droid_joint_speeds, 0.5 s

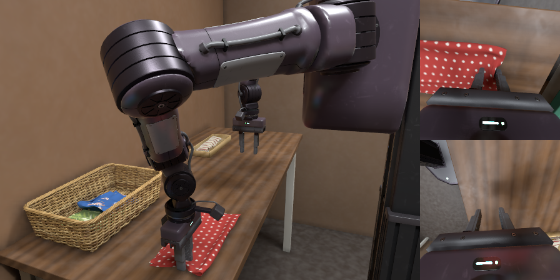R joints 102 67 -123 125 -69 -9 55, 349 -273 132, 0 0 -100, 100 -1 0, 39. L joints 83 50 -125 108 -51 -15 -36, 366 222 13, 0 -3 -100, 1 100 -3, 26. Torso joints 782. Base. Camera 66 754 489, 37 -88 -29, -92 -38 -3

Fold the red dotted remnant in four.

[0.00, 0.00, 0.00, 0.00, 0.00, 0.00, 0.00, 0.64, -0.02, -0.04, 0.02, 0.00, 0.00, -0.01, 0.03, 0.86, 0.000, 0.000, 0.000, 0.000]
